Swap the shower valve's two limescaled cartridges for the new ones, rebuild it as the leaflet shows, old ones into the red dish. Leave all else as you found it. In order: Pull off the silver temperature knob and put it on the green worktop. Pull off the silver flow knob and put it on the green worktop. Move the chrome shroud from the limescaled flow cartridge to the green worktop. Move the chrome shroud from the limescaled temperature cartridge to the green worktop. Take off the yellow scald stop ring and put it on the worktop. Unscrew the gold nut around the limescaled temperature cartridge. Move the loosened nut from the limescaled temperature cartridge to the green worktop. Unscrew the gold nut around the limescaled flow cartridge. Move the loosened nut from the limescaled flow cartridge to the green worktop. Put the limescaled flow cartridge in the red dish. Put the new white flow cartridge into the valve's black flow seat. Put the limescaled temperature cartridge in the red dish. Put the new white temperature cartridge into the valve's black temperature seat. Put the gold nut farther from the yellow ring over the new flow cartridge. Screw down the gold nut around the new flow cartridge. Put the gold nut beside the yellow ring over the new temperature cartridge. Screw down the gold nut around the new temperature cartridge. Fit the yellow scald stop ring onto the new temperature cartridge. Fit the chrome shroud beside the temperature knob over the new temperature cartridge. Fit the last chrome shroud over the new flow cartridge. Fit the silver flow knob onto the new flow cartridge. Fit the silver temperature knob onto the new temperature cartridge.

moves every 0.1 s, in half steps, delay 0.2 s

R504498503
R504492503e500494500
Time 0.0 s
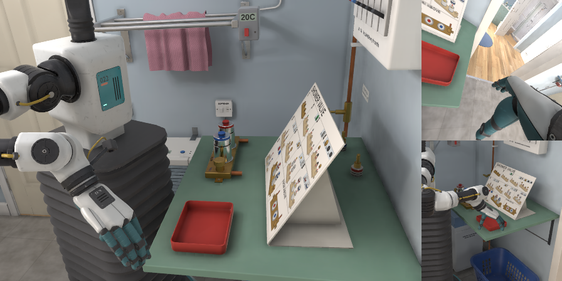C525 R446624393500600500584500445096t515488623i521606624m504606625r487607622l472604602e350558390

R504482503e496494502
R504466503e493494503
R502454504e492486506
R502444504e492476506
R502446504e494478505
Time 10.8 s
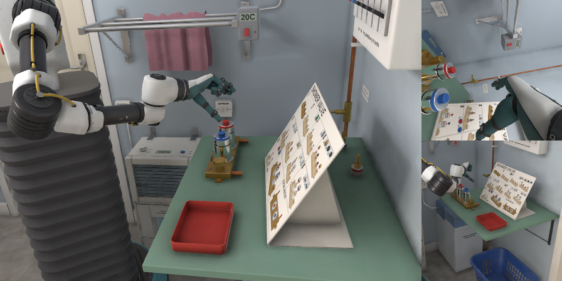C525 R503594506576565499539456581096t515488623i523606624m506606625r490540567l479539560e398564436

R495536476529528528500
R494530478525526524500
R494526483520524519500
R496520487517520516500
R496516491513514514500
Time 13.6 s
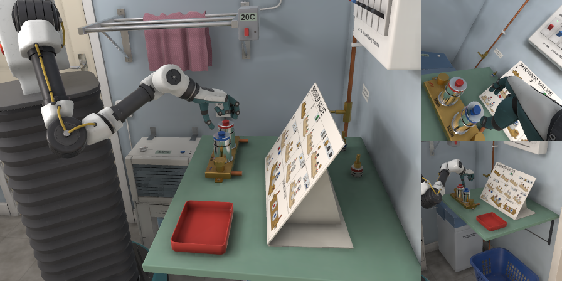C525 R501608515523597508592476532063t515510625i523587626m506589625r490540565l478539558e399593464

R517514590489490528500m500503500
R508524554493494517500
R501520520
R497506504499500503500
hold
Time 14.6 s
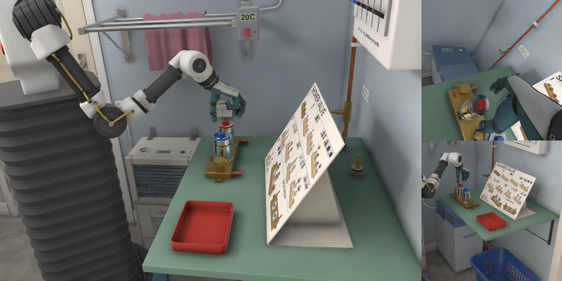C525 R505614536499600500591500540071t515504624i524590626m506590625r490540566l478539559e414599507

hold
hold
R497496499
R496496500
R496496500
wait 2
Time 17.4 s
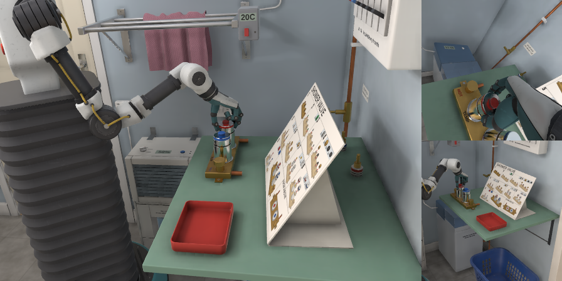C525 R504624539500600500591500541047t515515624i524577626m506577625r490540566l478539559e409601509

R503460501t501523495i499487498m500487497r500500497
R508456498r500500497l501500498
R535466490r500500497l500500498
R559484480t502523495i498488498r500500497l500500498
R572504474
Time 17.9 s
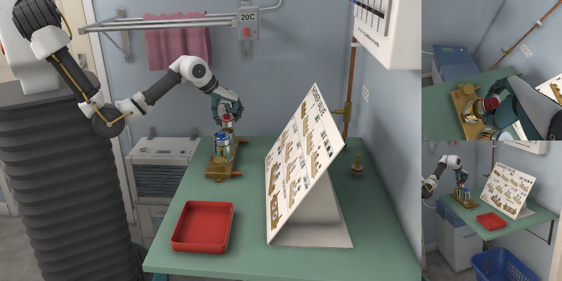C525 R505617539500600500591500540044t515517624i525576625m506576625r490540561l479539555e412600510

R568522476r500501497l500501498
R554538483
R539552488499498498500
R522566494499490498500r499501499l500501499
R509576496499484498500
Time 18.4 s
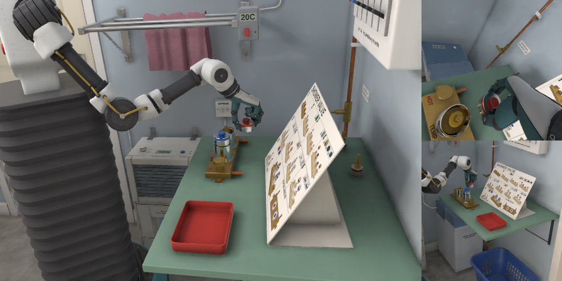C525 R521622533499600500591501541044t515517624i524576625m506576625r491541557l479540552e424594506

R502578499499486498500
R497572499r500502499l500501499
R496552502
R496532502
R496510502
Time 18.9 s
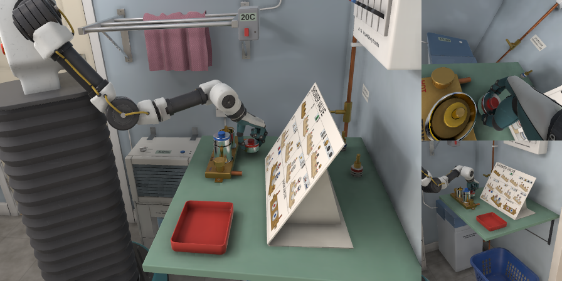C525 R524641532500600499587501549044t515517624i524576625m506576625r490542556l478542551e425593506

R496500502
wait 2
Rt501512498i499494499m500494498
Rt500501500i500500501m500499500
Rt500498500i500502500m500502500
R498492501t500496500i500504500m500504500
R498470501t500491500i500510499m500510500r500499502l500499501
R498444501t500487500i500513500m500514500r500497503l501498505
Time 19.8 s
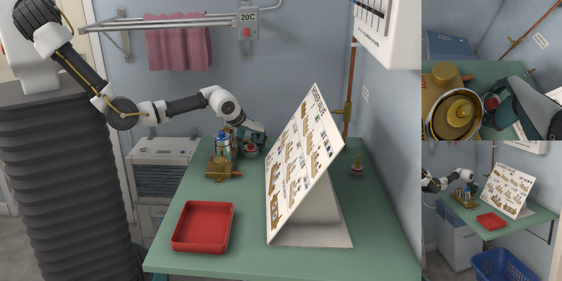C525 R524644532500600500588500548047t515515624i524578626m506577625r490543556l478542551e425594506

R497424499t500491500i500509500m500509500r500499505l500499503
R496418495501498502500r500499503l501499505
R496420487500490500500r500501504l501499504
R494428474500478500500r500501504
R488434457500466500500l500499502
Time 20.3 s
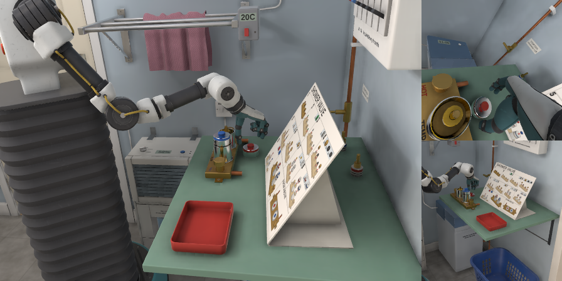C525 R524631531500600500587500549072t515503624i524591626m506591625r490541560l478540555e426593504

R480436445501460502500r500500502
R469444442501462502500l500500501
R460452446501470502500r500499501
R449464458500482500500
R438474472r500499501
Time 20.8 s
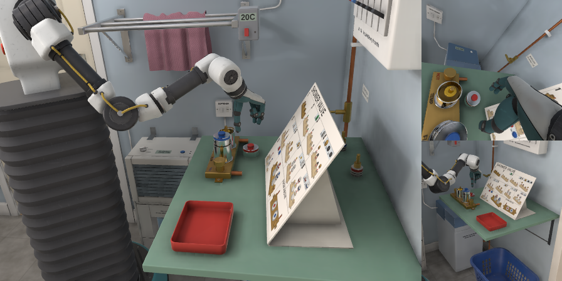C525 R520615521500600500571500570073t515503624i524591626m506591625r490542565l478539559e429588488

R427486487
R426496498501500502500
R438510506
R455520508
R477516507
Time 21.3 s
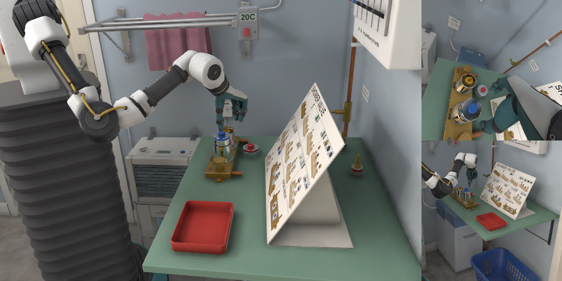C525 R505610514501600499566500576073t515503624i524591626m506591625r490540566l479539559e419586468

hold
hold
hold
hold
R499510503t500505500i499496500m500495500
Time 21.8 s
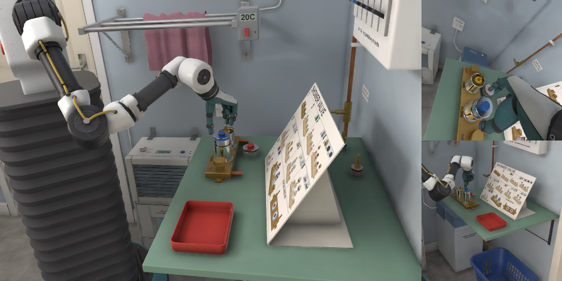C525 R499613515500600500566500575073t515503624i524591626m506591625r490540566l479539559e415587465

R501524502
R501538502t500505500i500496500m500495500
R499540503t500505500i500496500m500495500
R499534503t500505500i500496500m500495500
R499522503t500504500i500496500m500495500
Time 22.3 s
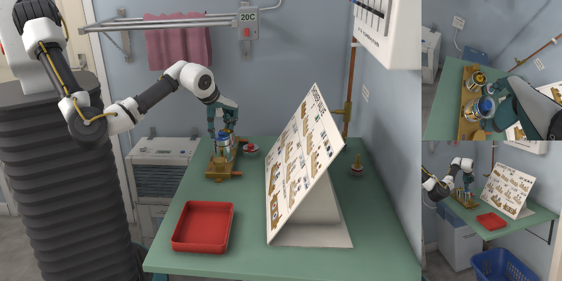C525 R499617515500600500566500576065t515507624i523587626m506586625r490540566l479539559e413589467

R499510503t500504500i500496500m500495500
R498502501t500504500i500495500m500495500
Rt500504500i500495500m500495500
Rt500499500i500495500m500499500
Ri500494500
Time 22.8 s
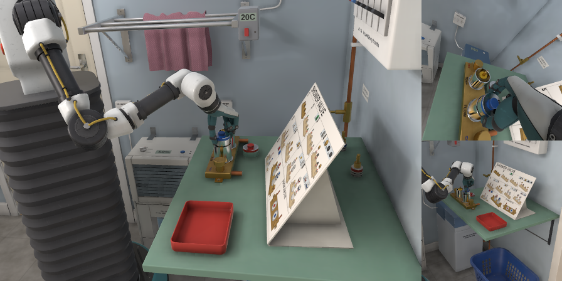C525 R500624515500600500566500576051t515514624i524580626m506579626r490540566l479539559e412591469

Ri500494500
Rt500505500i500497500m500496499
R496496502t500515498i499494498m500492498r500500498l500500498
R496486502t501523496i499490497m500489497r500500497l501500497
R498476501t501523496i499488498m500488497
R503460501t502523495i499486497m500486496r500500497l501501497
R508454498r500500497
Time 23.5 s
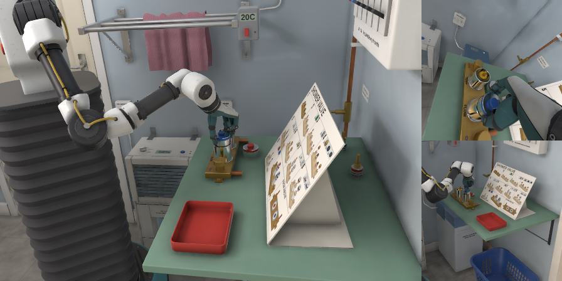C525 R499624515500600500566500575046t515516624i524575625m506578625r490540564l479539558e412591469

R535466490l500500498
R562484481i498488498r500500497l500500498
R574506478
R568524480m499488497r500501497l500501498
R555540485
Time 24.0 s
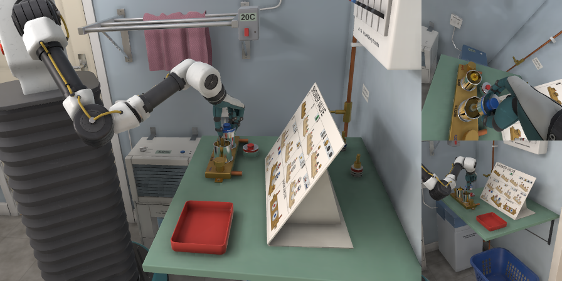C525 R506616513500600500566500576045t515516624i524574625m507576625r490540560l479540554e419587469

R538552491
R522564494r499501499l500501499
R510572497
R502576499
R498572501r500501499
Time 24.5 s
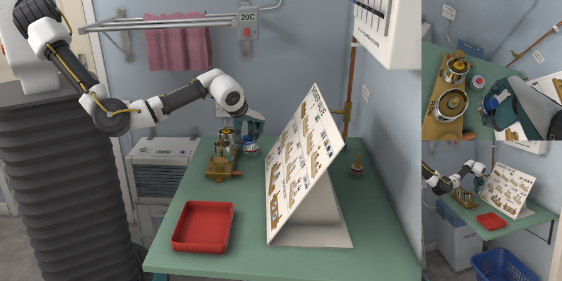C525 R519628509499600500565500576045t515516624i524575625m506577625r490541557l478541552e427587478

R498552501
R498530501
R498510501
hold
hold
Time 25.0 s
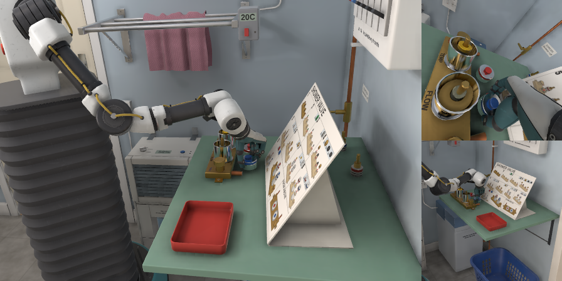C525 R520643509500600500566500576045t515516624i524575625m506577625r490542556l478542551e427589484

Rt501517497i499490498m500491498
Rt500506499i500497499m500497499
Rt500499500i500501500m500501500
R496492502t500497500i500504500m500503500
R496472502t500496500i500505500m500505500
R498446501t500487500i500515500m500514500r500500503l500499501
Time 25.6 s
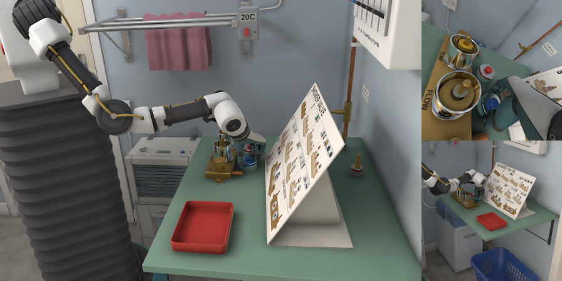C525 R520644509500600500566500576047t515514624i524575625m506577625r490543556l478542551e426589484

R498416501t500489500i500512500m500511500r500499504l501498505
R496402500t500494500r500498507l500499504
R496404500r500499504l500499503
R493416503r500501503l500500502
R476434510r500500502
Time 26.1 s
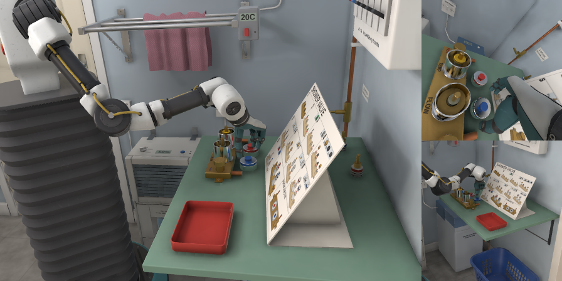C525 R520630509500600500566500575073t515502624i524590625m506591625r490541561l479540555e426587479

R454450516r500500502l500500502
R427472524
R414484529r500499501l500500502
R421502525r500499501l501500501
R440518518
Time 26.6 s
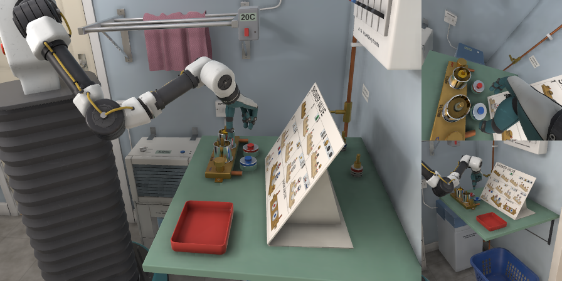C525 R512615511500600500566500575073t515503624i524590625m506591625r490541565l478540558e423586471

R468536511r500500501l501499501
R489544505
R499532503
hold
R499500503
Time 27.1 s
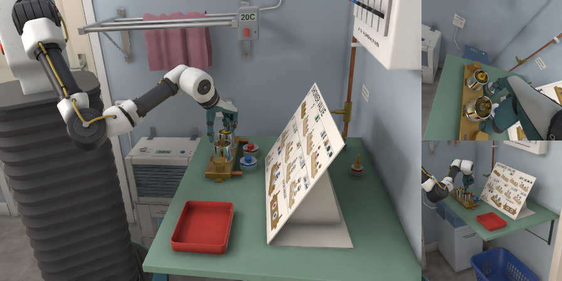C525 R499621515500600500566500575073t515503624i524590625m506591625r490540566l479539560e412590468

hold
hold
hold
R500514500t500506500i500495500m500495500
R500530500
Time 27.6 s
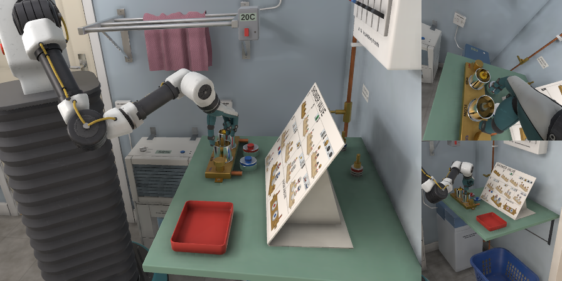C525 R499623515500600500566500576073t515503624i524590625m506591625r490540566l479539560e412591469

R499536503t500506500i500495500m500495500
R499528503t500505500i500495500m501495500
R499514503t500505500i500495500m501495500
Rt500505500i500495500m500495500
Rt500504500i500495500m500495500
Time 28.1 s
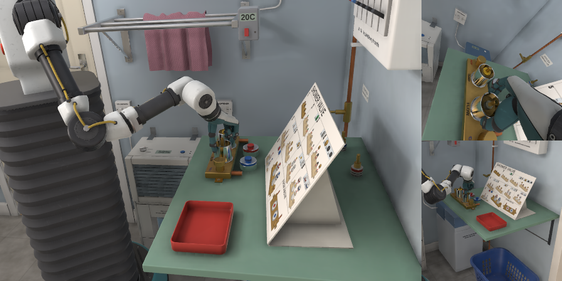C525 R499630515500600500566500576058t515511624i524583625m506584625r490540566l479539560e410593471

Rt500500501i500499500m500499500
Rt500506500i500498500m500498499r500500499l500500499
R498496501t501512499i499496500m500496499r500500497l500500497
R498486501t501516498i499494500m500493499l501500497
R498470501i499493499r500500497
R499438503t500515498i500491499m500491498r500500497l501501497
R498414501r500500497
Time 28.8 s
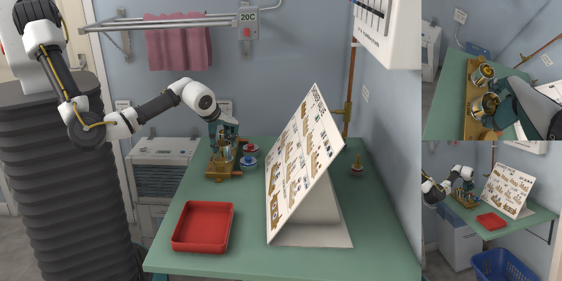C525 R499630515500600500566500575052t515513625i524580626m506581625r490540564l479539557e410593471

R498402501r500500497l500500498
R498410496t501515498i499492499r500500497l500500498
R507434477
R517468452
R525502423i499493499r500501498l500501498
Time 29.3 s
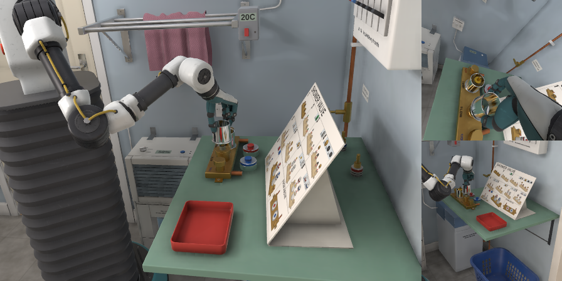C525 R499611515500600500566500575051t515513624i524579625m507580625r490540560l479539554e416586464

R529524408
R529542404
R528554411r499501499l500501499
R526566421
R522574431
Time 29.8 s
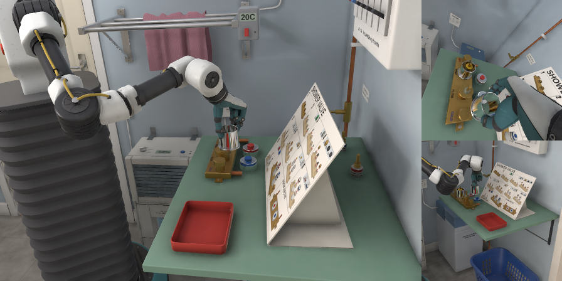C525 R505612496500600500566500576051t515513624i524579625m507580625r491541557l479541551e417571448

R515578453r500502499
R508574471
R503556488
R500534496
R498514501
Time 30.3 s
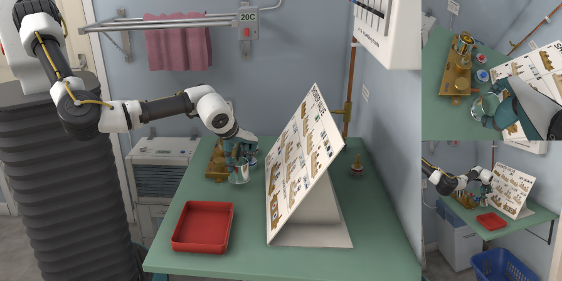C525 R510629481500600500566500576051t515513624i524579625m507580625r490542556l478541551e417574452

hold
hold
Rt501512499i499495500m500494500
Rt500504500i500498500m500498500
Rt500499500i500501500m500501500
R498492501t500497500i500503500m500503500
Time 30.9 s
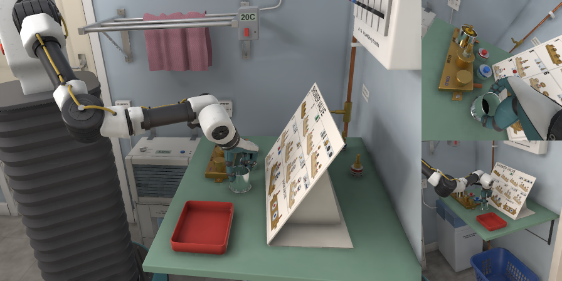C525 R511636480500600500566500576053t515512625i524580625m507581626r490543556l478541551e417577455

R498470501t500495500i500505500m500505500
R499446503t500490500i500510500m500510500r500498504l500499503
R497434508t500493500i500508500m500507500
R495436518r500498507l501498506
R492440544l500499503
R489448570r500500504
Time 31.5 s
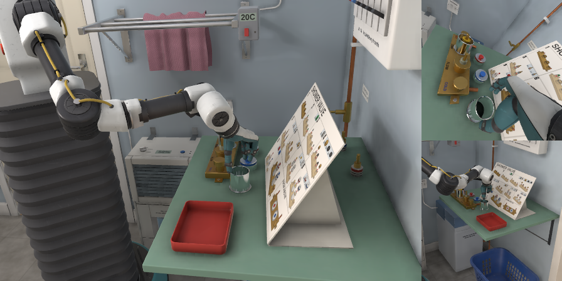C525 R511626480500600500566500576072t515503625i524590626m507590626r490541559l478540553e417572450

R488458590r500500502l500500502
R485468603r500500502
R486476609r500500502
R484480610l501500502
R485486612
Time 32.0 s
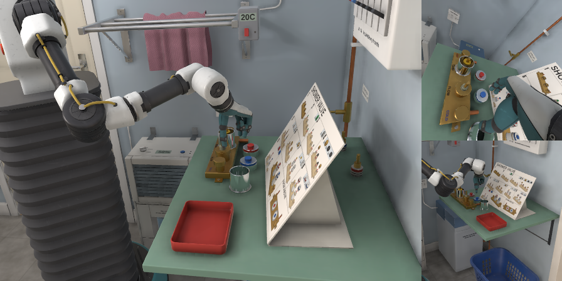C525 R508617497500600500566500575073t515503625i524590626m507591626r490540565l478539558e418577455

R484490610
R485496612
R484500605
R487512588
R489524563
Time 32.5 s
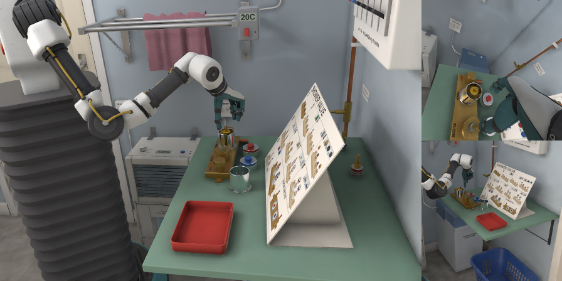C525 R505614528500600500566500575073t515503625i524590626m507591626r490541566l479539559e420593483

R493538532
R496544511
R498532501
R498512501
hold
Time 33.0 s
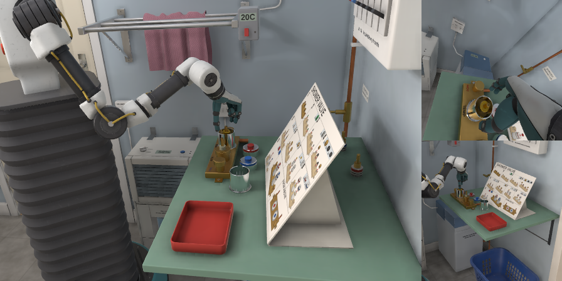C525 R504623539500600500566500575073t515503625i524590626m507591626r490541566l479539559e417598500

hold
hold
hold
R496514502t500504500i500495500m500495500
R496528502
R495534503t500504500m500495500
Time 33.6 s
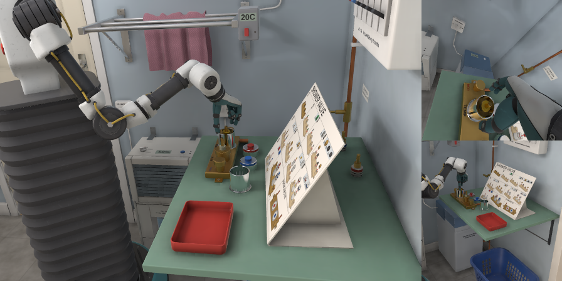C525 R504624539500600500566500576072t515503625i524590626m507590626r490541566l479539559e416598500

R496526502t500504500i500495500m500495500
R498514501t500504500i500495500m500495500
Rt500504500i500495500m500495500
R498498501t500504500i500495500m500495500
Rt500504500i500495500m500494500
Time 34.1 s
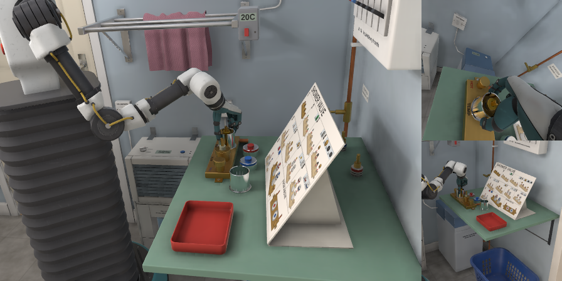C525 R503631539500600500566500576057t515509625i524582626m507582626r490541566l479539559e414599500

Rt500499500i500495500m500500499
R498496501t500501500i500499500m500499500
R498488501t500507500i499498500m499496499r500500499l500500499
R498474501t501513499i499496499m499493499r500500497l500500497
R498444501t501516498i499493499m500492498
R496420502r500500497l501500497
